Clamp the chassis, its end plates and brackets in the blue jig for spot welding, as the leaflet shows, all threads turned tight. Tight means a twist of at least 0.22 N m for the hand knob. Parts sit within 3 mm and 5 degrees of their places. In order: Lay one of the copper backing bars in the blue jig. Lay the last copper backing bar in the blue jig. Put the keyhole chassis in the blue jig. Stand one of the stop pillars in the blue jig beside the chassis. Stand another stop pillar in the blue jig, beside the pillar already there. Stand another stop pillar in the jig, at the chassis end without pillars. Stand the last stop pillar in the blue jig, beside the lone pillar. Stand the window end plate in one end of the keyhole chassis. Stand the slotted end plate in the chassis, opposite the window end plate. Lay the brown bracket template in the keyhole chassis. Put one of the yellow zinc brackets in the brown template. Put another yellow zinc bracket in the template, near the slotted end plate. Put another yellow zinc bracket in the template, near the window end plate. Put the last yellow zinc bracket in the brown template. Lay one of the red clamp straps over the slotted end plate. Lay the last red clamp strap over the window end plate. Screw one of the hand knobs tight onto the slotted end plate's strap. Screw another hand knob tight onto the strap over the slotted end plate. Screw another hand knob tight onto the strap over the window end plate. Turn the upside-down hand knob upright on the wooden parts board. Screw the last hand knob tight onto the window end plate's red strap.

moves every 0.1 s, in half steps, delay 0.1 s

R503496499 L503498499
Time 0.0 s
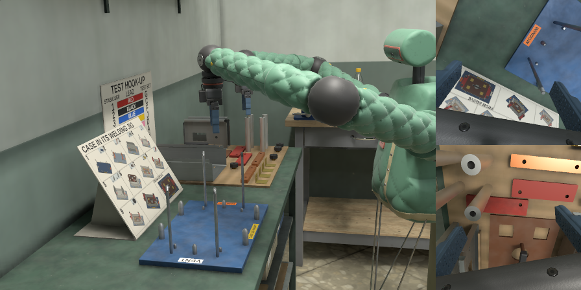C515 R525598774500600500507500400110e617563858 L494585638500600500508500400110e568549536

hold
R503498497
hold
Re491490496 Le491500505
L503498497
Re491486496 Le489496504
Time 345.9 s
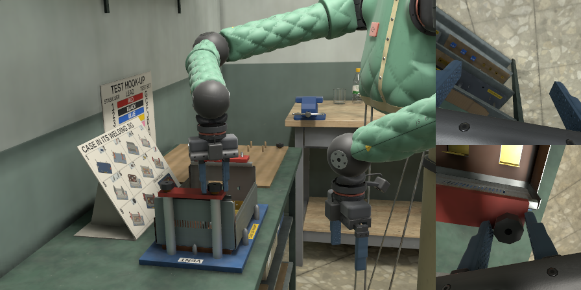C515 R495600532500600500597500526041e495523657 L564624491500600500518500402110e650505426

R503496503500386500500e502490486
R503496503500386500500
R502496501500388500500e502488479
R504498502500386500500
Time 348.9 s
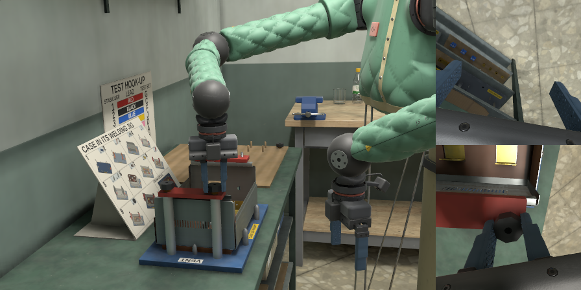C515 R495600531500600500600500495031e495524657 L564624491500600500518500402110e650505426

R503498503500612500500e509526489
R503498503500612500500
R502498505500612500500e509528489
R502498505500612500500
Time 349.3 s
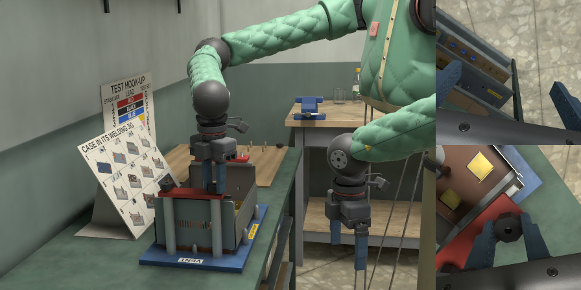C515 R495600531500600500565500424031e496528658 L564624491500600500518500402110e650504426

R503498503500612500500e510528487
R503498503500614500500
R503498503500612500500
R503498503500606500500e512530488
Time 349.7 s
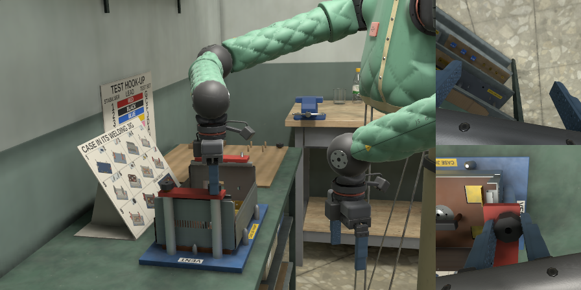C515 R495600532500600500489500401031e498534658 L564624491500600500518500402110e650504426

R503498503500590500500
R503498503500564500500
R503498503500542500500
R503498503500524500500
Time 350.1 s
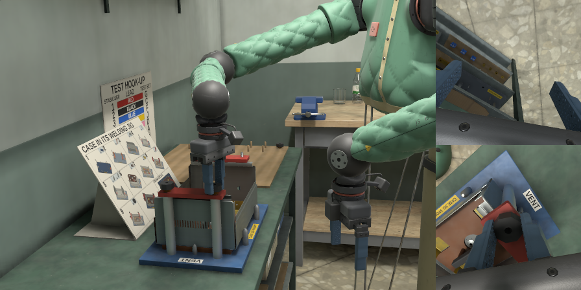C515 R495600532500600500437500422031e499539659 L564624491500600500518500402110e650504426

hold
R503498503500506500500
hold
hold
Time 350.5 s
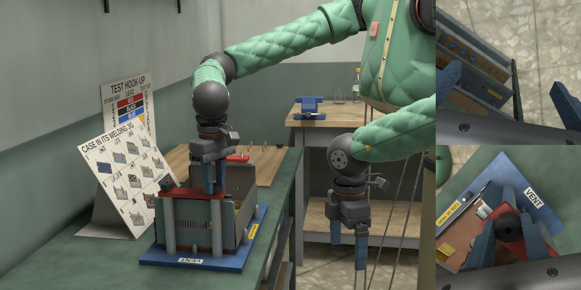C515 R495600532500600500432500427031e500540659 L564624491500600500518500402110e650504426

R503498503500502500513
hold
hold
hold
R501496503
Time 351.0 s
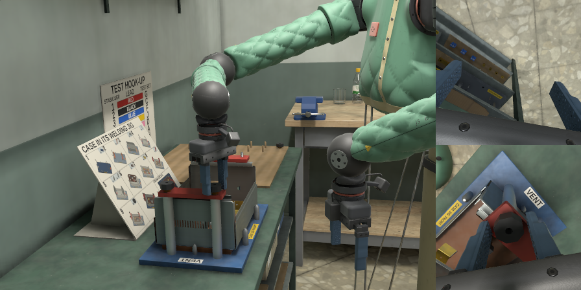C515 R495600532500600500431500427044e500540659 L564624491500600500518500402110e650504426

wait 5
R504496502
hold
hold
hold
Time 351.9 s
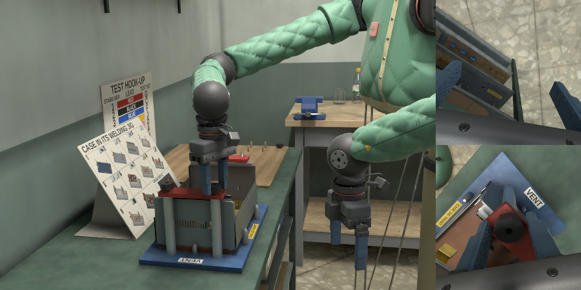C515 R495600532500600500431500427044e500540659 L564624491500600500518500402110e650504426

R503476503
R503454508e494478493
R506440527500496500500
R512444553500490500500
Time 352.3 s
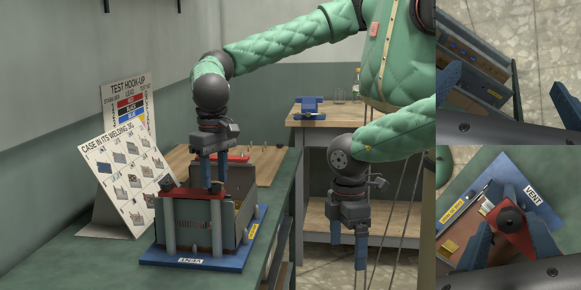C515 R495594532500600500431500427044e499538659 L564624491500600500518500402110e650504426

R516462588500484500500
R520484615500480500500e488494593
R523500628500478500500e493498606
R525502633501476498500e498498610
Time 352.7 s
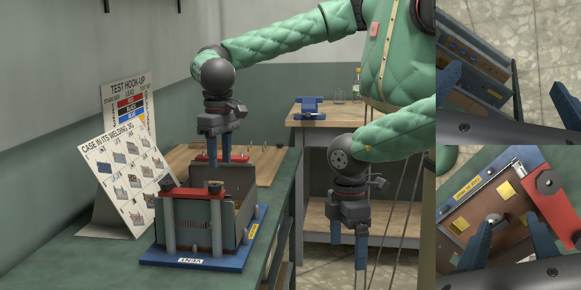C515 R498589548500600500439500421044e496535675 L564624491500600500518500402110e650505426

R525504633501476498500e504500611
R525502633501476498500e510498613
R527500634501476498500e515494620
R527502634501476498500e521490618
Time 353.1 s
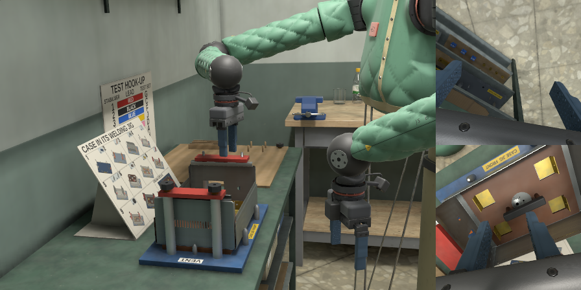C515 R504589578500600500456500410044e497533702 L564624491500600500518500402110e651505426

R528502632502476501500
R528502632502476501500
R528504632501476498500
R526506636501476498500e550484626
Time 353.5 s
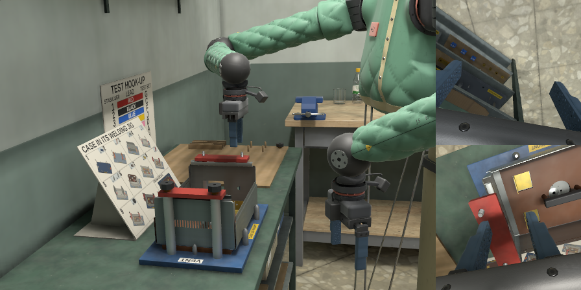C515 R511590605499600500472500404044e504531728 L564624491500600500518500402110e651505426

R526508631501478498500e555480620
R528512632501478498500e564480619
R530520633500476500500e574480617
R529522630500476500500
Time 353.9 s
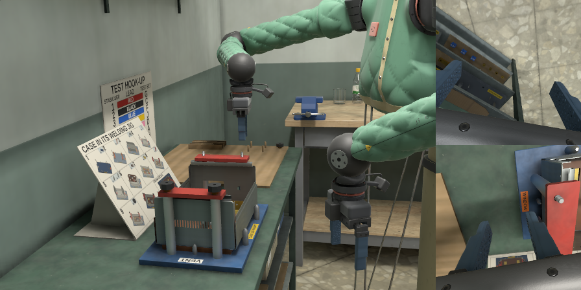C515 R517592633500600500488500401044e517527755 L564624491500600500518500402110e651504426

R529522628502476501500
R530524626503478499500
R531526629501478498500
R529526628500478500500e608464597
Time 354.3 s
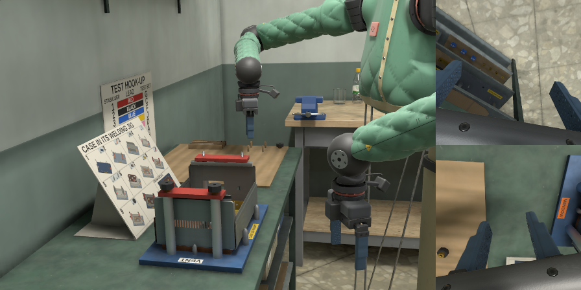C515 R523598659500600500505500400044e537522780 L564624491500600500518500402110e651504426

R529526628500476500500e611458590
R530524631500476500500e619456582
R532524627500478500500
R532526627500478500500
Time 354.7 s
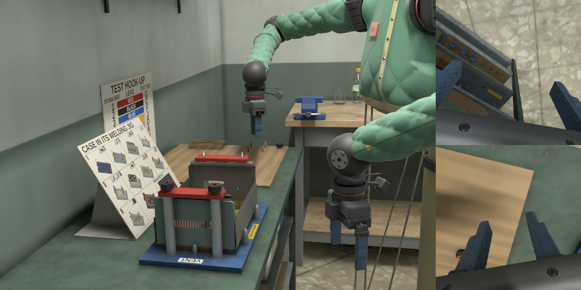C515 R530603685500600500522500402044e563514799 L564624491500600500518500402110e651505426

R534528628502476501500
R534526628502476501500
R533524625500478500500
R534524628500478500500
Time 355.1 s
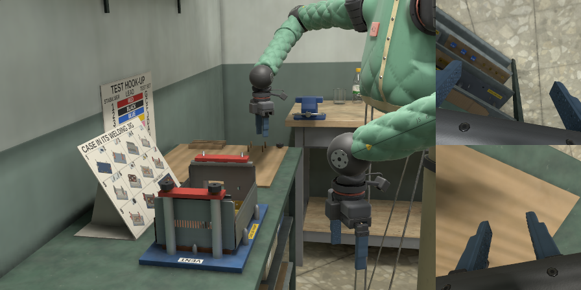C515 R537609712499600500538500408044e591504811 L564624492500600500518500402110e650505426

R535524626500478500500
R534524624502478501500e595458513
R535524626502476501500
R535526626500476500500
